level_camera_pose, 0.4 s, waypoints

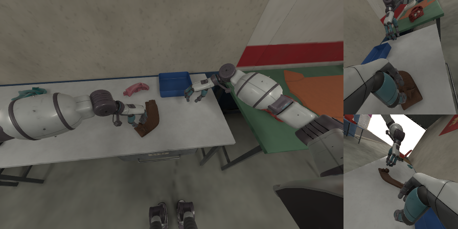R 139 564 527, -26 97 -1, -97 -26 1, 37, tips 22 29 153, 30 86 155, 6 87 154. L -194 582 356, -7 100 -6, -73 -9 -68, 22, tips 21 -37 153, 30 -79 155, 5 -79 155. Base. Head -6 54. Camera 1485, 0 81 58, 100 0 0
R535641382474597499403474501037t500500500i500500500m500500500 L451645339493600494427491432022t500500500i500500500m500500500 B500500500 E500500

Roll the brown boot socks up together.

R535641382475597499403475501037 L450646337500600500427500432022i500499500 E501500
